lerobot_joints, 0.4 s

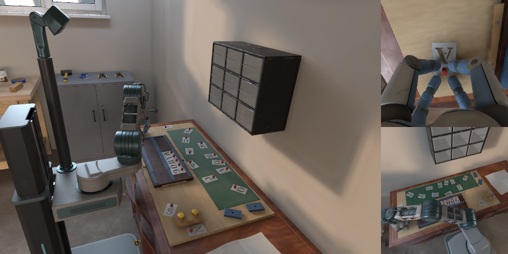R joints -8 -63 45 67 -1 69 -143, 378 488 36, -1 0 -100, -82 -58 1, 27, tips 0 -23 158, 22 0 157, 0 23 158, -23 0 158. Torso joints 509. Base. Camera 91 -989 775, 36 83 -43, 93 -37 4
{"j1.pos": -8.0, "j2.pos": -63.4, "j3.pos": 45.0, "j4.pos": 66.7, "j5.pos": -0.6, "j6.pos": 68.6, "j7.pos": -143.2, "grip.pos": 17, "thumb_x.pos": 0.0, "thumb_y.pos": -22.8, "thumb_z.pos": 157.5, "index_x.pos": 22.4, "index_y.pos": 0.0, "index_z.pos": 157.5, "middle_x.pos": 0.0, "middle_y.pos": 23.0, "middle_z.pos": 157.5, "ring_x.pos": -22.8, "ring_y.pos": 0.0, "ring_z.pos": 157.8, "t1.pos": 508.8, "forward.pos": 0.0, "left.pos": 0.0, "turn_left.pos": 0.0}

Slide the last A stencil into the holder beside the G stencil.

{"j1.pos": -5.9, "j2.pos": -66.0, "j3.pos": 47.0, "j4.pos": 64.3, "j5.pos": -0.6, "j6.pos": 68.9, "j7.pos": -142.8, "grip.pos": 17, "thumb_x.pos": 0.0, "thumb_y.pos": -22.7, "thumb_z.pos": 157.5, "index_x.pos": 23.2, "index_y.pos": 0.0, "index_z.pos": 157.6, "middle_x.pos": 0.0, "middle_y.pos": 23.3, "middle_z.pos": 157.9, "ring_x.pos": -23.1, "ring_y.pos": 0.0, "ring_z.pos": 157.1, "t1.pos": 510.2, "forward.pos": 0.0, "left.pos": 0.0, "turn_left.pos": 0.0}
